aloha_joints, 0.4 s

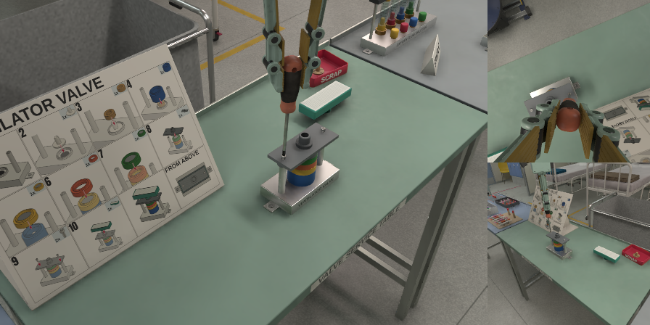R joints -31 45 66 0 69 -118, 838 491 291, 0 0 -100, 52 86 0, 31. Torso joints 156. Camera 379 1066 736, 53 -54 -66, -71 -70 0
[-0.545, 0.783, 1.151, 0.003, 1.209, -2.055, 0.17, 0.156]

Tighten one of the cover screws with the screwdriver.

[-0.548, 0.783, 1.156, -0.001, 1.199, -1.360, 0.00, 0.156]
